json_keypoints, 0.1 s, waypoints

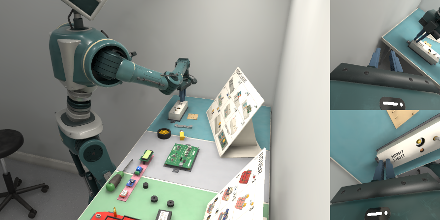R 555 -17 54, 0 1 -100, -93 -37 0, 8. L 456 214 139, 77 -28 -57, -34 -94 1, 27. Base. Camera -345 -1210 732, 49 75 -45, 83 -55 -1
{"right": {"points": [555.4, -18.4, 174.2, 568.2, -12.3, 54.3, 542.5, -22.6, 54.2]}, "left": {"points": [363.1, 247.5, 207.3, 447.7, 191.4, 139.1, 463.6, 235.8, 138.6]}, "base": [0.0, 0.0, 0.000]}

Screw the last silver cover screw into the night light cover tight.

{"right": {"points": [555.4, -18.0, 173.5, 565.8, -18.3, 53.5, 545.8, -16.0, 53.4]}, "left": {"points": [363.7, 248.2, 207.1, 448.2, 191.5, 139.2, 464.1, 235.9, 138.3]}, "base": [-0.1, -0.1, 0.000]}
